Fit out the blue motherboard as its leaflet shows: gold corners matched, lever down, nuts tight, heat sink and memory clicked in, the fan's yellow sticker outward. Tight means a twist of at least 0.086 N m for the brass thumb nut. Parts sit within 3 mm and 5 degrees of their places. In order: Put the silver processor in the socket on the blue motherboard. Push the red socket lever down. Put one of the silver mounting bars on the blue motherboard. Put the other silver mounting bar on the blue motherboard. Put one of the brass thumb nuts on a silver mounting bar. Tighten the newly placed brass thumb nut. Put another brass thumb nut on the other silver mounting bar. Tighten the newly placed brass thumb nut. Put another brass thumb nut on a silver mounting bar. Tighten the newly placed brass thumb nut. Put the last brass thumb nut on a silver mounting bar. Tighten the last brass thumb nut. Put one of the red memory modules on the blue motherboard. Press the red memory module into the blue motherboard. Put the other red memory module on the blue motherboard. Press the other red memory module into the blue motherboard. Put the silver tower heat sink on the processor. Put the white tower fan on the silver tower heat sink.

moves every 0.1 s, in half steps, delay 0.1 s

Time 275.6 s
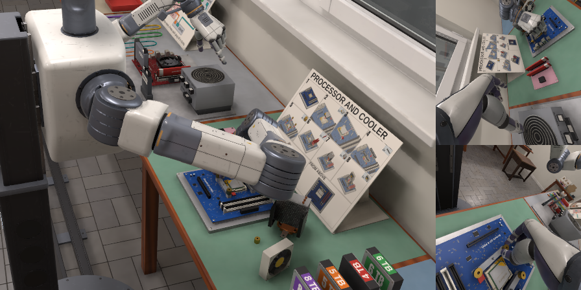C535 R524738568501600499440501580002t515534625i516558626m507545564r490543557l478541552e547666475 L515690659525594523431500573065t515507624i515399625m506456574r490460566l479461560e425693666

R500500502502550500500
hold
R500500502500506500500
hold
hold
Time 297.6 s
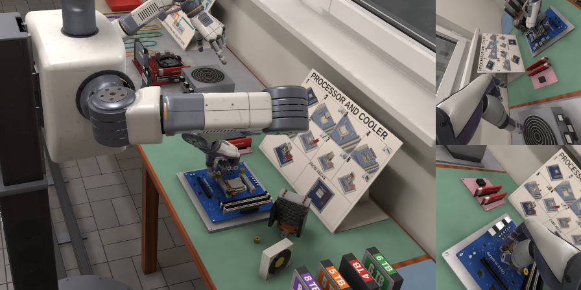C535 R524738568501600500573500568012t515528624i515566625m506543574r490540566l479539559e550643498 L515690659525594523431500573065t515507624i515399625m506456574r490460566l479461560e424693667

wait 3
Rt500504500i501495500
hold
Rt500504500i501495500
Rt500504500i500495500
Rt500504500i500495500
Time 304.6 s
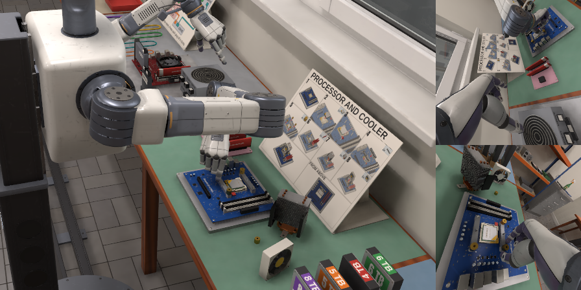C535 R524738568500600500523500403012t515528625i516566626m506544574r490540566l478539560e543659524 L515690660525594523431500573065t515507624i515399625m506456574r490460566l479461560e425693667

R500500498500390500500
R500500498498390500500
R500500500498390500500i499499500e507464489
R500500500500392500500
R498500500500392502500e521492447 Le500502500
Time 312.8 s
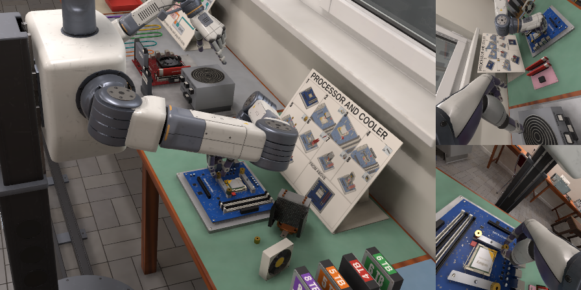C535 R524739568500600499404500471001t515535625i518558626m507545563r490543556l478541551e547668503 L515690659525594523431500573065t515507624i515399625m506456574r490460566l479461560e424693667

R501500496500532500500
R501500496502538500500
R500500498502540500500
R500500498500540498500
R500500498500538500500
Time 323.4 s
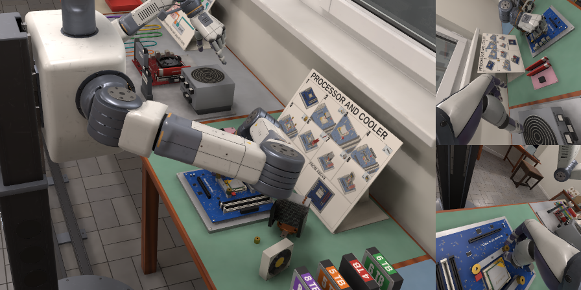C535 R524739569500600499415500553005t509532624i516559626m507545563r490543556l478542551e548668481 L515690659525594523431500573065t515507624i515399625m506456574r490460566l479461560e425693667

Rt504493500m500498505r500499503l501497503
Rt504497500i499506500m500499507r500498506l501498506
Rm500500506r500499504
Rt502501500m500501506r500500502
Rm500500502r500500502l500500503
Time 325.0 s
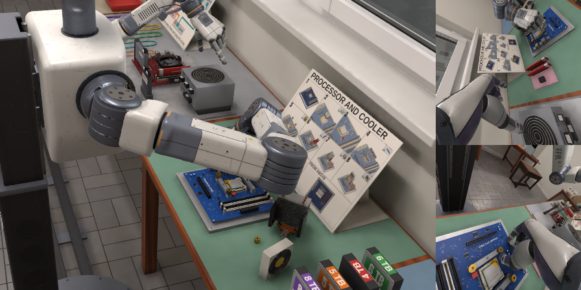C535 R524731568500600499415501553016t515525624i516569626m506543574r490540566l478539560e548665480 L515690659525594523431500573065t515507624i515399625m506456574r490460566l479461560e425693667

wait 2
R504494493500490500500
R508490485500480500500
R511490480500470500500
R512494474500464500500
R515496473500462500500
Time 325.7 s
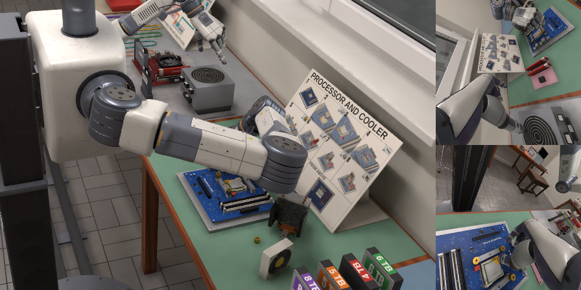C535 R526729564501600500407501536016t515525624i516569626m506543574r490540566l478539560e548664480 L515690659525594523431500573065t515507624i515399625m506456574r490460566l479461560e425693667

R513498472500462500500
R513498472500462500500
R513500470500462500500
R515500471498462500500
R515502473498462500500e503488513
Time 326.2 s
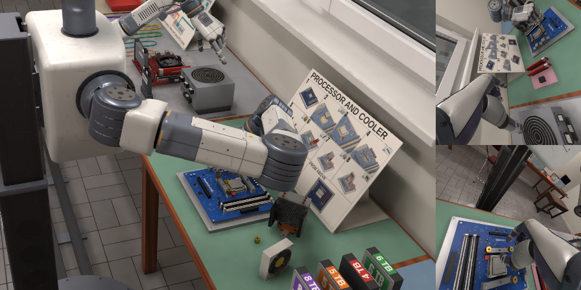C535 R530729556501600500400501499016t515525624i516569626m506543574r490540566l478539560e549663482 L515690659525594523431500573065t515507624i515399625m506456574r490460566l479461560e425693667

R513500472498462500500
R513502470500462500500
R515502473500462500500
R515502473498462500500
R513502472498462500500
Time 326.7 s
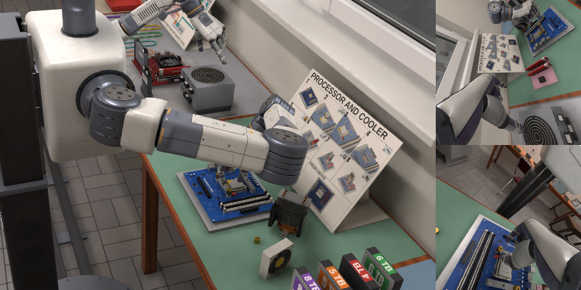C535 R534729549501600500405501467016t515525624i516569626m506543574r490540566l478539560e549661484 L515690659525594523431500573065t515507624i515399625m506456574r490460566l479461560e424693667

R513502472500462500500
R513502472500462500500
R513504472500462500500
R513504470498462500500
R515504471498462500500
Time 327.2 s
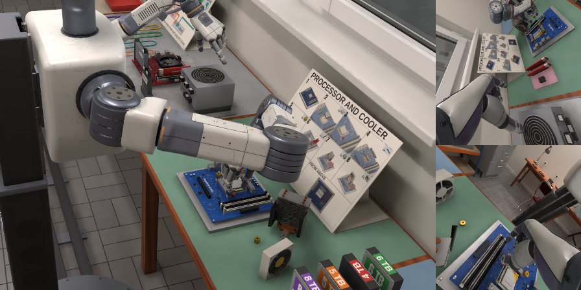C535 R537730542500600500422501437016t515525624i516569626m506543574r490540566l478539560e549660484 L515690659525594523431500573065t515507624i515399625m506456574r490460566l479461560e424693667

R515502473500462500500
R513504472500462500500
R513504472498462500500e502478499
R513506470498462500500e503466503
R513504472500462500500e502470499
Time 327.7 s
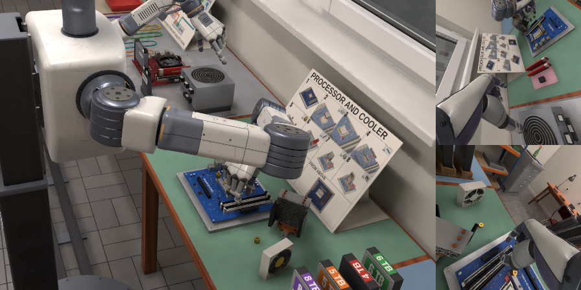C535 R541731534500600500449500414016t515525624i516569626m506543574r490540566l478539560e550656483 L515690659525594523431500573065t515507624i515399625m506456574r490460566l479461560e425693667

R513506472500462500500
R513506470500462500500
R515506471500464500500
R513506472498464500500
R513506472498462500500
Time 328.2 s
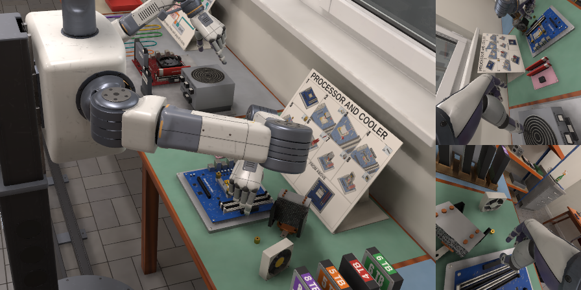C535 R544733527500600500481500402016t515525624i516569626m506543574r490540566l478539560e550653479 L515690659525594523431500573065t515507624i515399625m506456574r490460566l479461560e425693667

R513508472500462500500
R515508471500462500500
R515510471500462500500
R513512472500462500500
R513514472500462500500
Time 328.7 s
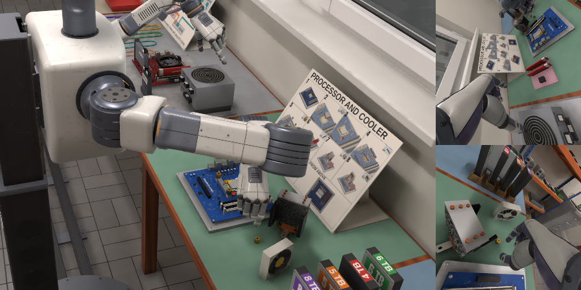C535 R548736518500600500519500402016t515525624i516569626m506543574r490540566l478539560e549651473 L515690659525594523431500573065t515507624i515399625m506456574r490460566l479461560e425693667

R512514474500464498500
R510520476500470498500
R508522481500478500500
R504514491500488500500e496512491
hold
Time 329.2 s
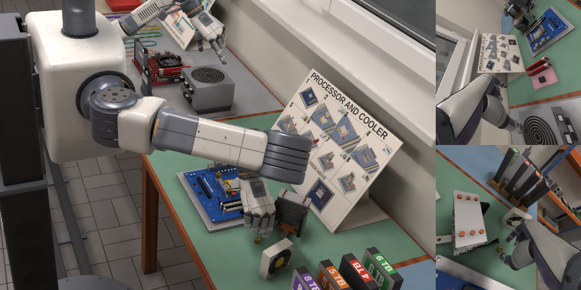C535 R550740514500600500539500408016t515525624i516569626m506543574r490540566l478539560e547651467 L515690659525594523431500573065t515507624i515399625m506456574r490460566l479461560e425693667

hold
R500500500
hold
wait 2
R500516500498500500500
R500532500
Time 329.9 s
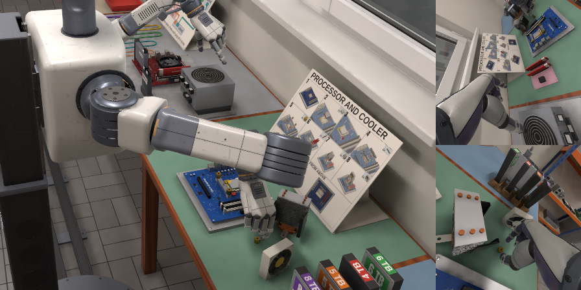C535 R550742514500600500539500408016t515525624i516569626m506543574r490540566l478539560e547652468 L515690659525594523431500573065t515507624i515399625m506456574r490460566l479461560e424693667

R500538500
R500530500
R500516500
hold
hold
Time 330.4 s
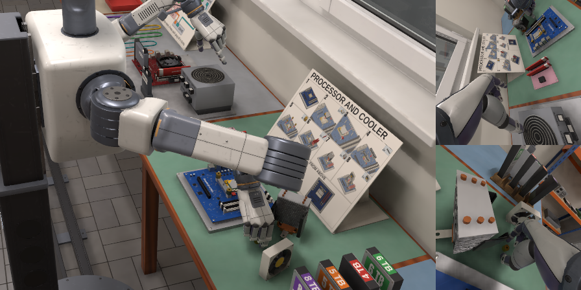C535 R550747514500600499539499408016t515525624i516569626m506543574r490540566l478539560e548656470 L515690659525594523431500573065t515507624i515399625m506456574r490460566l479461560e424693667

hold
Rt500504500i499495500
hold
Rt500504500i500494500
Rt500504500i501493499
Ri501493499
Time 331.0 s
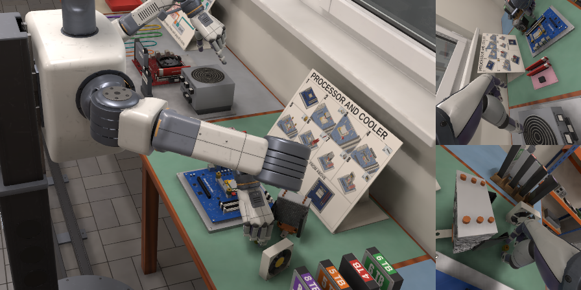C535 R550747514500600499539499408008t515530624i515563626m506543574r490540566l478539560e547656470 L515690659525594523431500573065t515507624i515399625m506456574r490460566l479461560e424693666

Rt500503500i501494500
Rt500503500
Rt500499500i499500500
Rt500504499i500496498r500500499l500500499
Rt501507498i501494497m501500497r500500497l501500497
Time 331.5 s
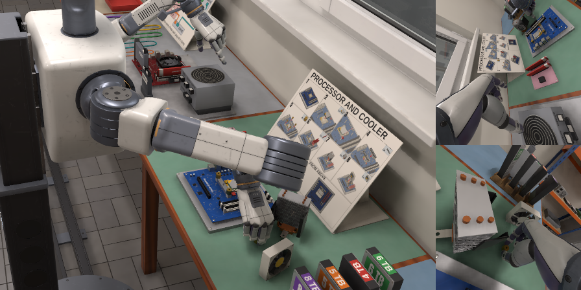C535 R550747514500600500539499408005t515531624i516558625m506543574r490540566l478539560e547656470 L515690659525594523431500573065t515507624i515399625m506456574r490460566l479461560e424693666

hold
Rt501507498i501495499m500500497r500500497l501501497
Rm500500497r500500497l501500497
Rm500500497l500500498
Rt500506499i501494498m500500497r500500497l500500498
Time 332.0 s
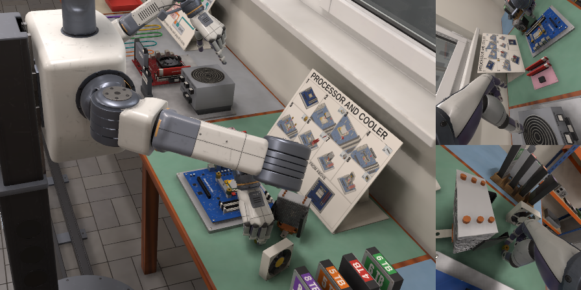C535 R550747514500600500539499408003t515533624i516558625m507543569r490540561l479539555e547656470 L515690659525594523431500573065t515507624i515399625m506456574r490460566l479461560e424693667

R500494500
R500484500m500500497r500501498l500501498
R500472500
R500462500
R500466498m500501499r499501499l500501499
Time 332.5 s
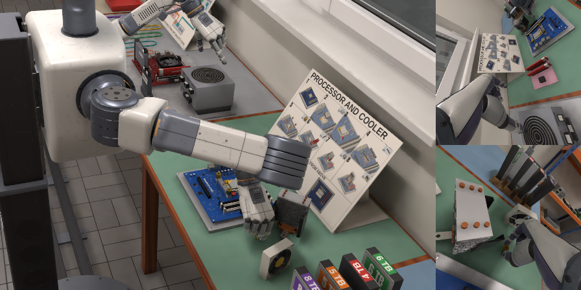C535 R550742514500600500539500408003t515533624i516558625m507544565r491541558l479540553e547653468 L515690659525594523431500573065t515507624i515399625m506456574r490460566l479461560e424693667

hold
hold
hold
hold
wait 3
R500474508500496500500
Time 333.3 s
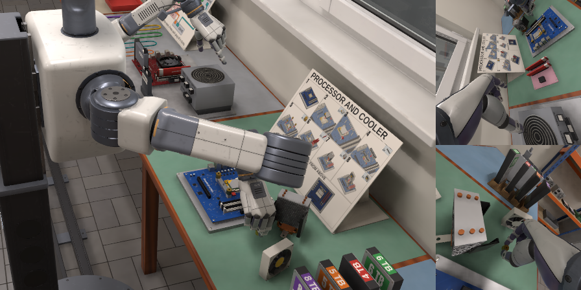C535 R550740514500600500539499408003t515533624i516558625m507544565r490541558l478541552e547652467 L515690659525594523431500573065t515507624i515399625m506456574r490460566l479461560e424693667

R500450516500488500500
R499440531500478500500
R498446543500468500500
R501456549500464500500
R500466551500462500500
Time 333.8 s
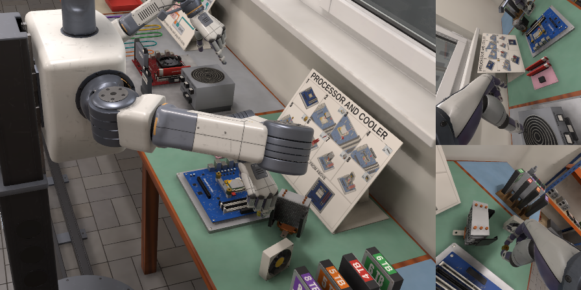C535 R550727522501600500558499419003t515533624i516558625m507544565r490541558l478541552e548645470 L515690659525594523431500573065t515507624i515399625m506456574r490460566l479461560e424693667

R498478551500464500500
R498484551500464500500
R500486551500462500500
R501490549500462500500e503480531
R499496549500464500500e503482530
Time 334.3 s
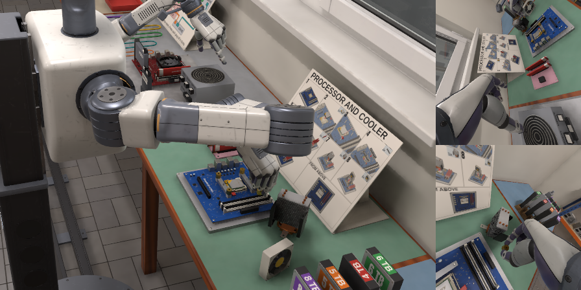C535 R550722536500600499582499443003t515533624i516558625m507544565r490541558l478541552e549640479 L515690659525594523431500573065t515507624i515399625m506456574r490460566l479461560e424692666

R499498549502464500500e500492525
R500502551502462500500e501496523
R500504551500462500500
R501510549500464500500
R499518549502464500500
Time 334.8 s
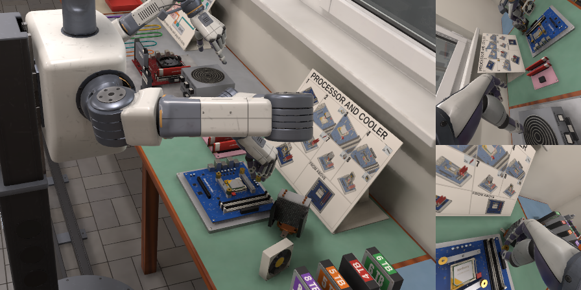C535 R550723549500600499596500473003t515533624i516558625m507544565r490541558l478541552e550639486 L515690659525594523431500573065t515507624i515399625m506456574r490460566l479461560e424693667

R499530549502464500500
R500542545500466500500
R499548529500478500500
R499542512502490500500
R500526502
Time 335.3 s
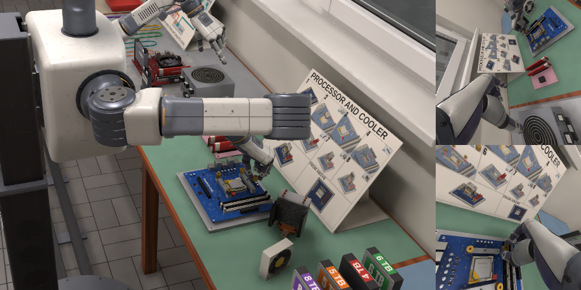C535 R550734558500600500600500497003t515533624i516558625m507544565r490541558l478541552e550644492 L515690659525594523431500573065t515507624i515399625m506456574r490460566l479461560e424693667

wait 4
R500500500
hold
hold
R500506502
R498512501498500500500
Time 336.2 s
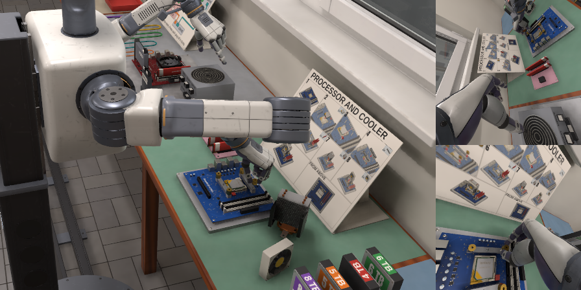C535 R550735558500600500600500497003t515533624i516558625m507544565r490541558l478541552e550645492 L515690659525594523431500573065t515507624i515399625m506456574r490460566l479461560e424693667

R498512500
R500510500
R500510500
R500510500
hold
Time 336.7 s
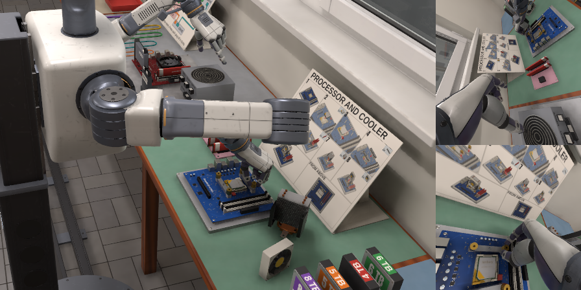C535 R549738558500600499600500497004t515533624i516558625m507544565r490541558l478541552e550647493 L515690659525594523431500573065t515507624i515399625m506456574r490460566l479461560e424693667

R500502500
hold
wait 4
R500502500500524500500
R500502500500550498500
R502502500500576498500t502507498i500495499r500501500
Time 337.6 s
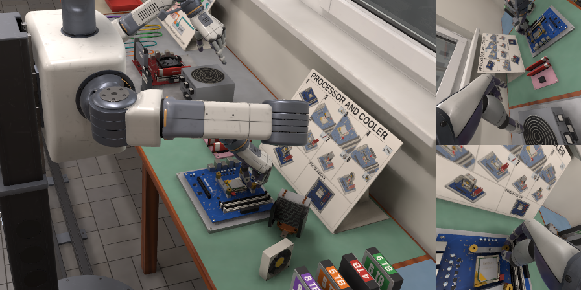C535 R549738558500600500598500480004t514533624i516558625m507544565r490541558l478541552e550649496 L515690659525594523431500573065t515507624i515399625m506456574r490460566l479461560e424693667

R502502500500594500500
R500500500500600500500
R500502500500604500500e490520551
R502502500500604500500e490492553
R501500502500604500500e492494543
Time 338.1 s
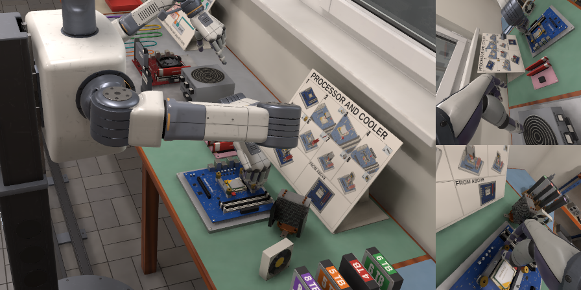C535 R549738558501600500546500411003t515533624i516558626m507544565r490542558l478541552e548655508 L515690659525594524431500573065t515507624i515399625m506456574r490460566l479461560e424692666

R501500502500606500500
R502500500500604500500
R502502500500604500500
R502502500500604500500t501505499i501492498e500508490
R502500500502604500500
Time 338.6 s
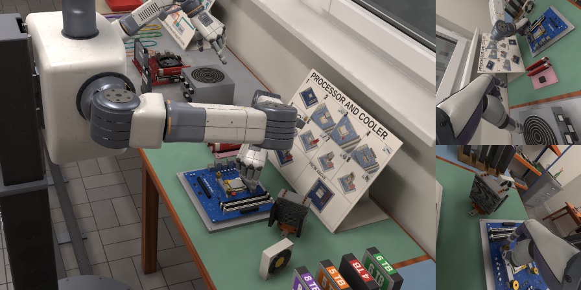C535 R549738558501600499455499411003t515534624i516559626m507544565r490542558l478541552e547660510 L515690659525594523431500573065t515507624i515399625m506456574r490460566l479461560e425693667

R502500500502604499500
R502502500502604500500
R502502500502604500500
R502502500502604499500
R502502500502604499500
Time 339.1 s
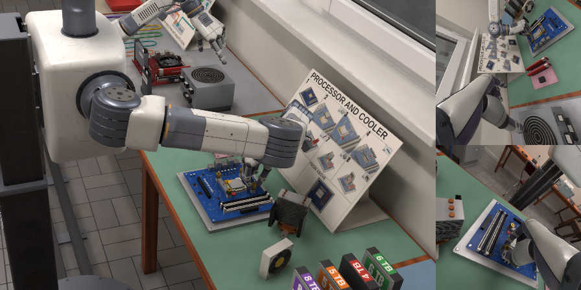C535 R549738558501600499400501493003t515534624i516559626m507544565r490542558l478541552e549664495 L515690659525594523431500573065t515507624i515399625m506456574r490460566l479461560e425693667

R504502501502604499500
R504502501502604499500
R504502499502604499500
R502500499502602499500
R502500499502588499500
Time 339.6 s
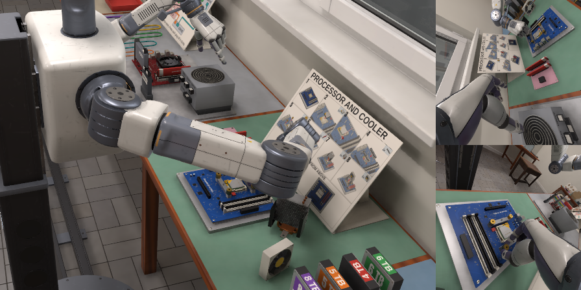C535 R549738558500600499428501570003t516534624i516559626m507544565r490542558l478541552e547663471 L515690659525594523431500573065t515507624i515399625m506456574r490460566l479461560e425693667

R502500500502564499500
R502502500502534499500
hold
R502500500500502500500
R502500499500500500500
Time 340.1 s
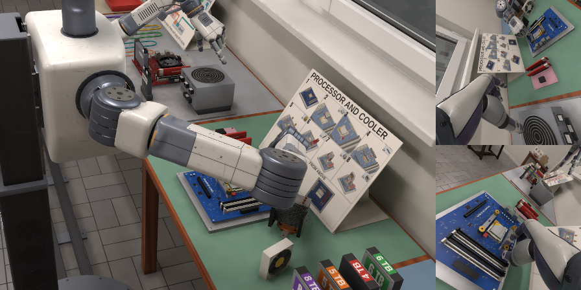C535 R549738558500600500453500588003t516534624i516559626m507544565r490542558l478541552e546661465 L515690659525594523431500573065t515507624i515399625m506456574r490460566l479461560e425693667

Rt500504499i501495498
Rt500501499i500498499
Rt500499500i500501500
Rt500497500i500503500
Rt500495500i499505500
Rt500494500i499507499m500499503r500498503l500499503
Rt499497500m500499505r500498504
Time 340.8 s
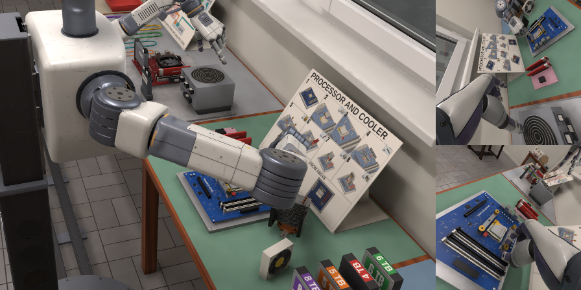C535 R549738558500600500452500588012t516528624i515565625m507544566r490541559l478540554e545661465 L515690659525594523431500573065t515507624i515399625m506456574r490460566l479461560e425693667

Ri500502500m500500504r500497504
R500500502500496500500m500501504r500499503l500500502
R500502502500476500500m500501503
R500502500500450500500r500500502l500500502
R500500500500422500500m499500502r500500502
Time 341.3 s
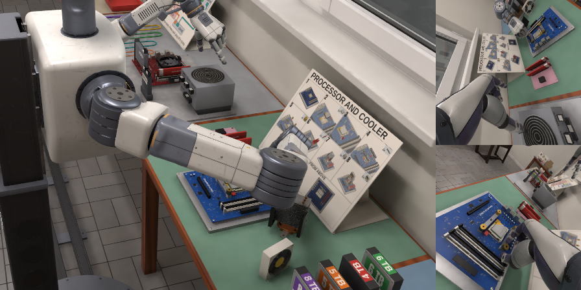C535 R549738558501600500438500578013t515528624i515566626m507544572r490539563l478540556e546663468 L515690659525594523431500573065t515507624i515399625m506456574r490460566l479461560e425693667

R500500500500400500500l501500502
R500500502498392500500m500500502r500501502
R500500502498390501500m500500501
R500500502498390501500m500499501l500499501
R500500500498388500500
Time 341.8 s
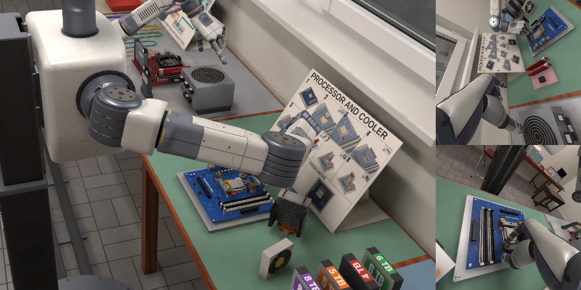C535 R549738558500600500400500496013t515528624i515566626m506544574r490540566l479540559e549665491 L515690659525594524431500573065t515507624i515399625m506456574r490460566l479461560e425693667

R500498500498388500500
R500500500498388500500e494476579
R502500500498388500500
R502500500499388498500
R500500500499388498500
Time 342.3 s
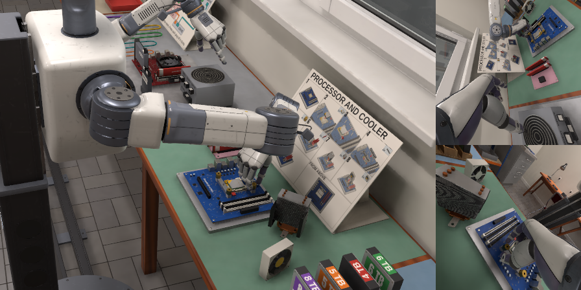C535 R549738559500600500450500413012t515528624i515566626m506543574r490540566l478539559e547660509 L515690659525594523431500573065t515507624i515399625m506456574r490460566l479461560e425693667

R500500498498390500500
R500500500498390500500
R500500500500390500500
R500500500500390500500
R500498498500390500500
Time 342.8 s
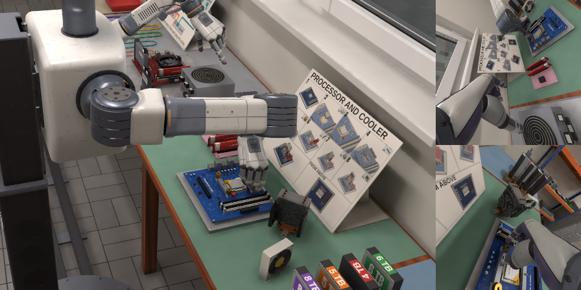C535 R550738558500600500548500412012t515528624i515566626m506543574r490540566l478539559e548652510 L515690659525594523431500573065t515507624i515399625m506456574r490460566l479461560e425693667

R500500500498392500500
R500500500500390500500
R500500500500390500500e504452456
R498500500500392500500e507464434
R498500500500390502500e507498401
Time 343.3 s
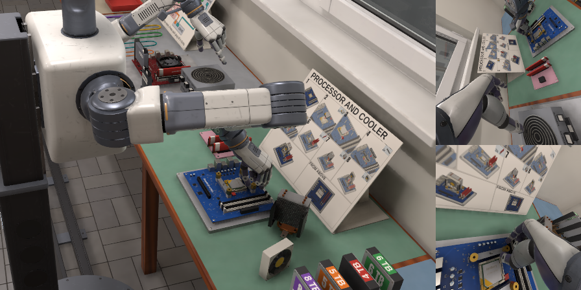C535 R549738559500600499600500502012t515528624i515566626m506543574r490540566l478539559e549641499 L515690660525594523431500573065t515507624i515399625m506456574r490460566l479461560e425693667

R499500498501394502500e504518380
R500500498502410500500e497534382
R502498499502430499500e492534402
R500502500502450500500e489534424
R502500500502464500500e491522449
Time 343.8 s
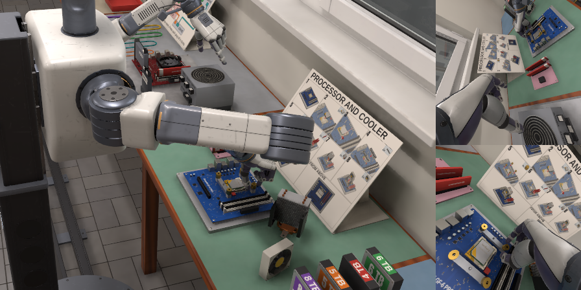C535 R549738558501600499579500562012t515528624i515566626m506543574r490540566l478539559e549647474 L515690659525594523431500573065t515507624i515399625m506456574r490460566l479461560e424692666

R502502500502480500500
hold
hold
hold
hold
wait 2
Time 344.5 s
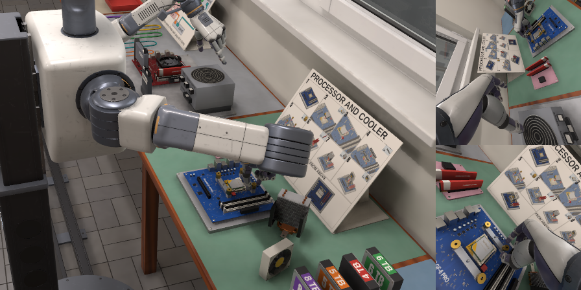C535 R549738558501600500573499569012t515528624i515566626m506543574r490540566l478539559e548649470 L515690659525594523431500573065t515507624i515399625m506456574r490460566l479461560e425693667

Rt500504500i500494500
hold
Rt500504500i500494500
Rt500504500i501493500
Rt500504500i501494500
Rt500499500
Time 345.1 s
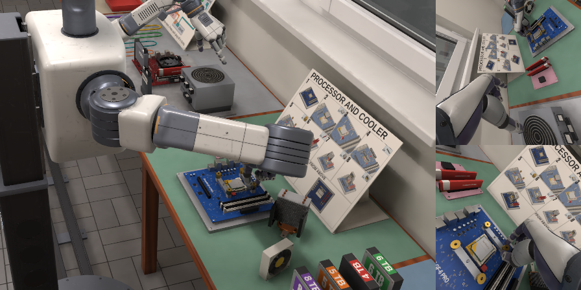C535 R549738558501600500573499568004t515532624i516559626m506543574r490540566l478539559e548649470 L515690659525594523431500573065t515507624i515399625m506456574r490460566l479461560e425693667

Rt500504499i501494498r500500499
Rt501507498i501492497m500500497r500500497l501500497
R498502500500512500500
R498500500500534500500t501509498i502491497m500500497r500500497
R498500500500562502500m500500497r500500497l501501498
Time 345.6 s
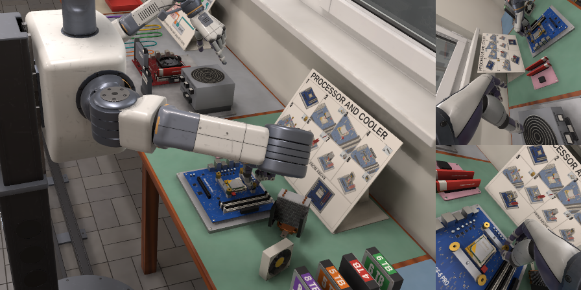C535 R549738558500600500583500556002t515533624i516558626m506543571r490540563l479539556e548651472 L515690659525594523431500573065t515507624i515399625m506456574r490460566l479461560e425693667

R500500500500586502500i501490497m500500497l501501498
R500502500500600500500m500500497r500500497l500500498
R500500500498604500500m500500497l500500498
R498500501498606500500
R498502501498606500500m500500497r500501498l500501499e495534581
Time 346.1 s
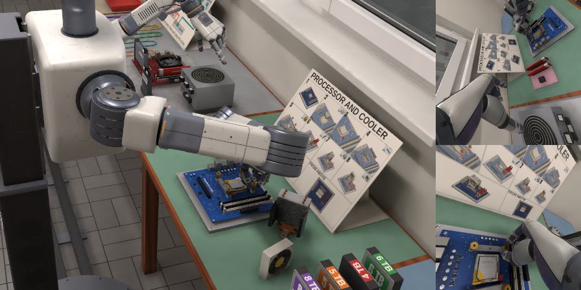C535 R549738558500600501595500469002t514533624i516557626m506544566r490540559l479540553e549662489 L515690659525594524431500573065t515507624i515399625m506456574r490460566l479461560e425693667

R498502501498606500500e496496587
R498500501498604500500e496464587
R498500501498608500500t503508498m500501499r500502499l500501499e493452581
R500500502500608500500e492474560
R500500502500604500500
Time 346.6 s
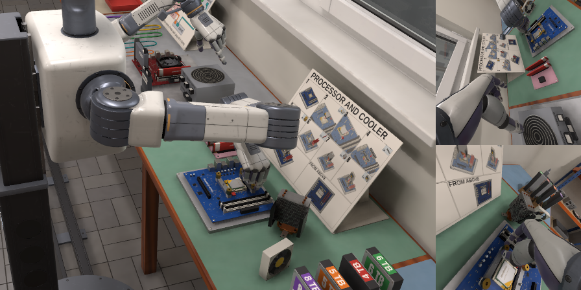C535 R549738558501600500539500408003t514534624i516558626m506544564r490542557l478541552e548657509 L515690659525594524431500573065t515507624i515399625m506456574r490460566l479461560e425693667

R500500502500604502500
R500500502501606502500e497516505
R500500502502608500500
R501500504500606500500e501514486
R501500502500604500500
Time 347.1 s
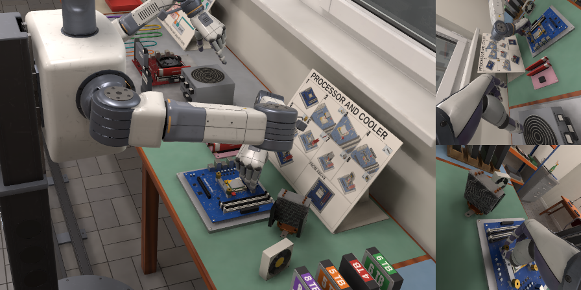C535 R549738558501600500448500415003t515534624i516558626m506545564r490542557l478542552e547662509 L515690659525594523431500573065t515507624i515399625m506456574r490460566l479461560e424693667

R501500502502604500500
R501500502502604500500
R502500500502606500500
R502500500502604500500
R502500500502604500500
